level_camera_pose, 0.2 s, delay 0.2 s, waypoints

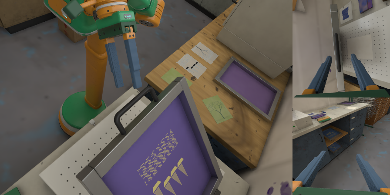R -552 598 692, 12 44 -89, -99 15 -6, 80. L 47 332 259, 36 67 -64, -54 72 44, 50. Camera 1665, 22 81 55, 97 -26 0
R362650423512544411401515494080 L512583315536567436446572544050

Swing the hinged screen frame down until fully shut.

L516588307536567436446572544036
